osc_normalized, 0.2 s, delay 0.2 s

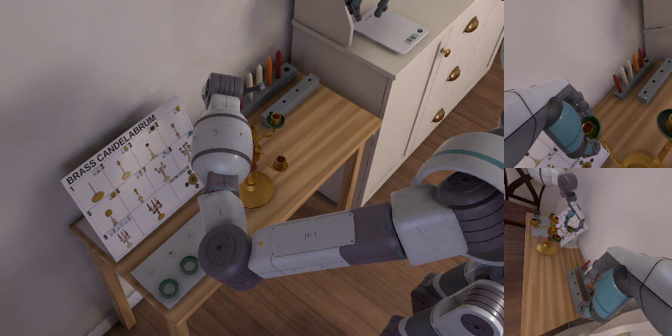R 614 -375 405, -1 0 -100, 64 77 -1, 37, tips 22 29 153, 30 87 155, 5 87 155. L 764 99 237, -3 -4 -100, -93 37 1, 49, tips 21 -18 154, 30 -87 155, 6 -87 155. Base. Camera -68 888 1485, 41 -45 -79, -75 -67 -1

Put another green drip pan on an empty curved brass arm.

[0.000, 0.000, 0.000, 0.000, 0.000, 0.000, 0.37, 0.000, 0.000, 0.000, 0.000, 0.000, 0.000, 0.000, 0.000, 0.000, 0.002, 0.001, -0.023, 0.000, 0.000, 0.000, 0.43, 0.000, 0.000, 0.000, 0.000, 0.000, 0.000, 0.000, 0.000, 0.000, 0.000, 0.000, 0.000]
